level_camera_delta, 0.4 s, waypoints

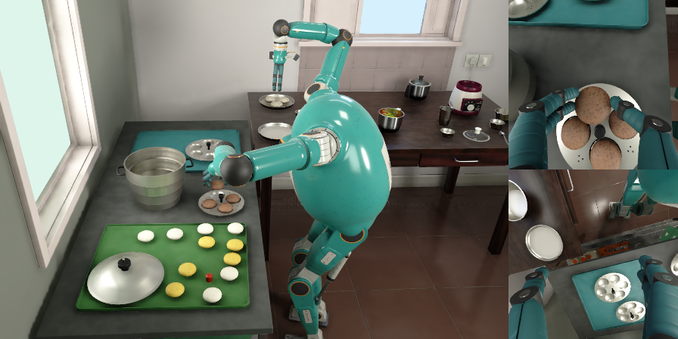R 122 715 1987, 0 100 0, -16 0 -99, 126, tips 0 -75 146, 12 74 147, -12 74 147. L -126 971 1554, -16 85 49, 98 10 15, 46, tips 0 33 146, 12 -28 146, -12 -33 146. Base. Camera 1046, 1 51 86, 100 -2 0

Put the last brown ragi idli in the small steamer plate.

R500500500 L500510503500500500486t500498499i500500500m500503499 B500500500
